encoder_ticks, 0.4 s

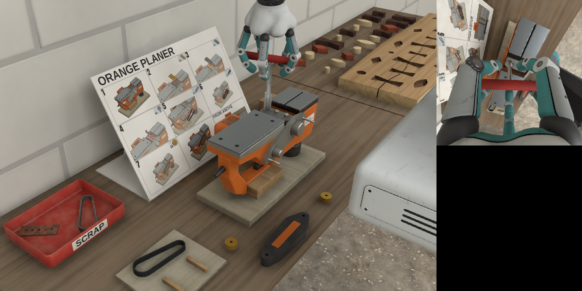R joints 16 22 115 -9 40 -155, 526 -155 274, 4 -11 -99, -83 55 -10, 55, tips 0 -36 147, 33 -11 147, 21 29 147, -21 29 146, -33 -11 146. Torso joints 811. Base. Camera -1 673 698, 53 -65 -54, -78 -63 0
2225,2295,3358,1946,2498,282,55,0,-36,147,33,-11,147,21,29,147,-21,29,146,-33,-11,146,811,0,0,2048

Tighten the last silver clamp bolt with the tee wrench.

2228,2321,3364,1940,2462,290,55,0,-35,147,33,-11,147,20,28,146,-21,28,146,-33,-11,146,811,0,0,2048
